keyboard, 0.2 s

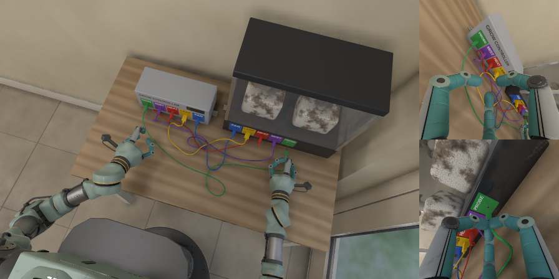R 328 1052 344, 26 19 95, -5 98 -18, 1, tips 0 -8 132, 8 3 134, -8 5 134. L -200 968 398, 30 47 83, 16 -88 44, 28, tips 0 22 133, 19 -11 132, -20 -11 133. Base. Camera 1101, 3 93 37, 100 -4 0

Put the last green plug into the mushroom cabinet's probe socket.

R> d1 f2 w4 z5 L> a5 w2 q1
